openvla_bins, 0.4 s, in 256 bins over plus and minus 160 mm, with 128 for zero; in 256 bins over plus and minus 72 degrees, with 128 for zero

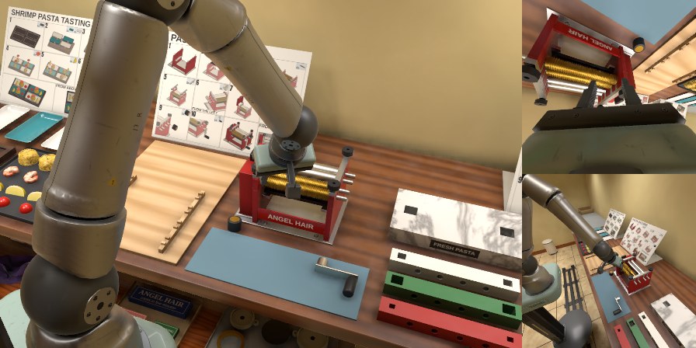R 32 6 1050, -11 38 92, -98 12 -17, 46. Base. Camera 777, 2 -81 -59

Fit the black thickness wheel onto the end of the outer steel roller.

80 181 158 143 128 133 106 128 128 128
